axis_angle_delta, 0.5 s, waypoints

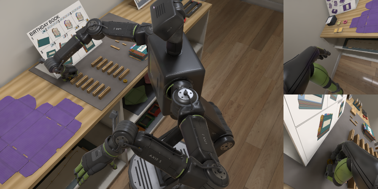R 502 -412 802, 0 0 -100, -68 -73 0, 6, tips 18 32 106, 18 62 107, 7 43 71, -10 40 63, -21 39 57. L 402 390 1098, 0 -1 -100, -100 0 0, 96, tips 15 12 123, 21 -106 124, 4 -106 125, -13 -107 122, -28 -104 102. Base. Camera 352 907 1990, -14 -67 -73, -97 22 -2

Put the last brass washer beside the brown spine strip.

right position: -0.1 0.0 3.4; rotation: 0.99 -0.08 0.12 0.1; gripper: 0.2; thumb: 0.0 0.1 -0.1; index: 0.0 -0.4 -0.1; middle: 0.0 0.0 -0.4; ring: 0.0 0.1 -0.4; little: 0.0 0.1 -0.3
left position: 0.0 0.0 0.0
base: 0.0 0.0 0.0
